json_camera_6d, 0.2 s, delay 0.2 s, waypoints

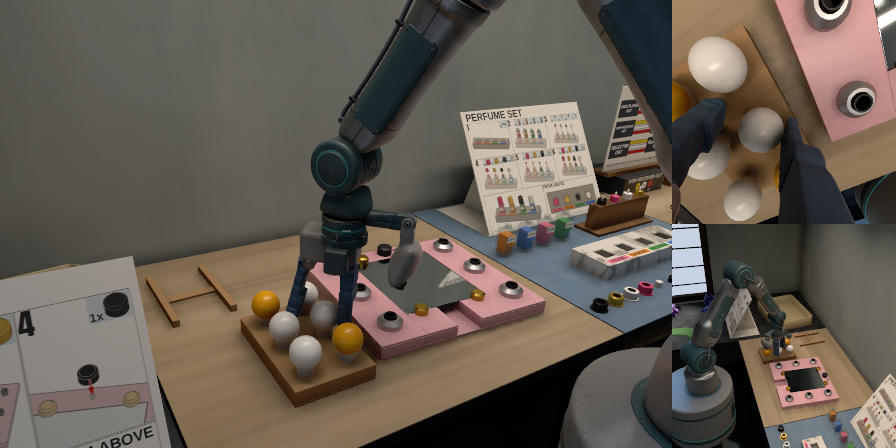R 5 145 825, -4 92 39, 97 14 -22, 62. Base. Camera 514, 4 -92 -39
{"arm": {"position": [0.005, 0.145, 0.825], "rotation": [0.259, -0.369, 0.893, 0.965, 0.136, -0.224], "gripper": 0.062}, "base": [0.000, 0.000, 0.000]}

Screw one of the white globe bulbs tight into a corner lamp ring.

{"arm": {"position": [0.005, 0.145, 0.824], "rotation": [0.259, -0.370, 0.892, 0.965, 0.136, -0.224], "gripper": 0.035}, "base": [-0.001, 0.000, 0.000]}
